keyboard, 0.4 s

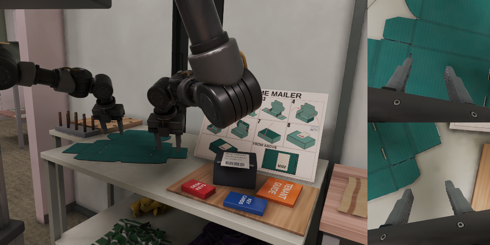R -42 276 859, 8 92 39, 98 0 -19, 56. L -278 277 1052, 5 90 44, 100 -2 -8, 55. Base. Camera 350, 1 22 98, 100 -3 0

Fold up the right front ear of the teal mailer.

R> d2 f15 k1 L> d8 f25 s1 k1
